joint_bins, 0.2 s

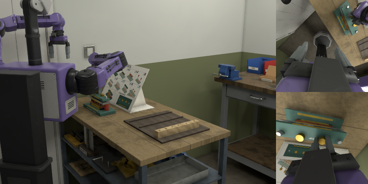R joints 103 18 72 68 -43 -98 -81, 598 -86 115, 1 0 -100, 38 93 0, 25. L joints 151 20 54 86 1 -110 83, 460 89 361, 0 0 -100, 0 -100 0, 94. Torso joints 751. Base. Camera -1211 -800 621, 94 23 -26, 23 -97 -1

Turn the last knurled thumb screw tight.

140 122 107 127 143 141 209 0 128 128 128 128 128 128 128 255 128 128 128 128
